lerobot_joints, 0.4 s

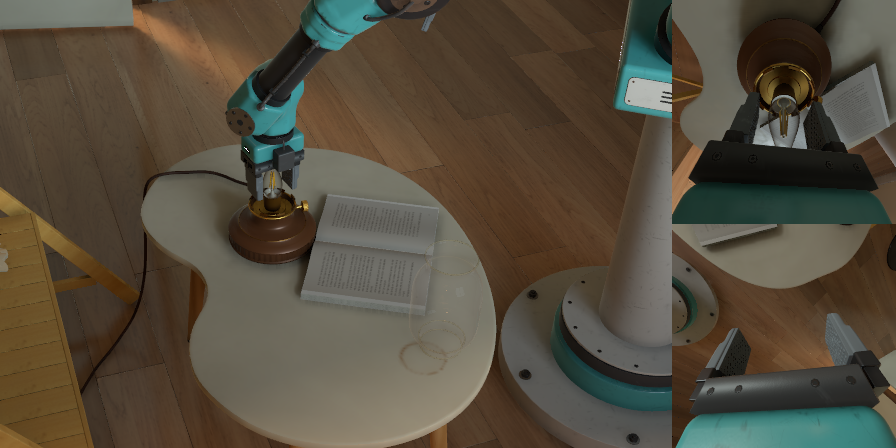R joints -6 59 106 105 -4 -16, 550 -37 306, 24 29 -93, 96 4 26, 94. L joints 20 79 65 144 -34 -33, 683 296 120, 0 0 -100, -67 -74 0, 56. Camera 192 1771 1265, 19 -76 -62, -96 -27 4
{"right_j1.pos": -5.9, "right_j2.pos": 59.3, "right_j3.pos": 106.2, "right_j4.pos": 104.5, "right_j5.pos": -4.4, "right_j6.pos": -16.3, "right_grip.pos": 100, "left_j1.pos": 20.3, "left_j2.pos": 79.4, "left_j3.pos": 64.6, "left_j4.pos": 144.5, "left_j5.pos": -33.8, "left_j6.pos": -33.1, "left_grip.pos": 60}

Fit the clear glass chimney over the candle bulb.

{"right_j1.pos": -5.9, "right_j2.pos": 59.3, "right_j3.pos": 106.2, "right_j4.pos": 104.5, "right_j5.pos": -4.4, "right_j6.pos": -16.3, "right_grip.pos": 100, "left_j1.pos": 20.3, "left_j2.pos": 79.4, "left_j3.pos": 64.6, "left_j4.pos": 144.5, "left_j5.pos": -33.8, "left_j6.pos": -33.1, "left_grip.pos": 100}
